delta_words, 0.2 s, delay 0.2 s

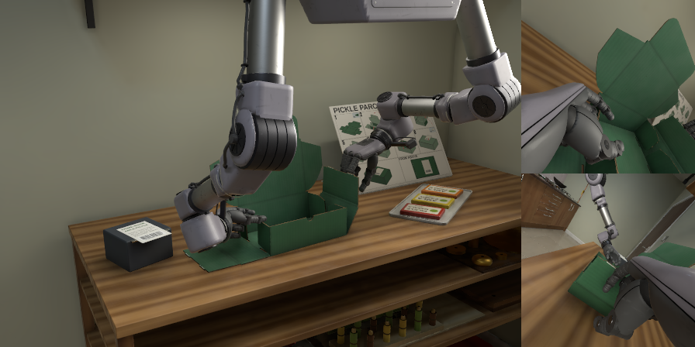R 243 421 1361, -29 94 -18, -80 -34 -49, 25, tips 15 19 124, 23 74 125, 5 44 74, -11 41 66, -27 37 60. L -25 452 1212, 83 22 51, 54 -9 -84, 22, tips 18 -21 124, 23 -72 125, 5 -43 72, -11 -41 64, -27 -38 58. Base. Camera 525, -1 27 96, 100 3 0

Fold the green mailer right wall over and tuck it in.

R left 43 up 6 near 26 tipnear 1 tipleft 1 open 1t499500500i499500500m500500500r500500500l500500500 L down 2 near 1 tipaway 0 open 3t497502500i500498500m500500501r500500501l500500500 B500500500
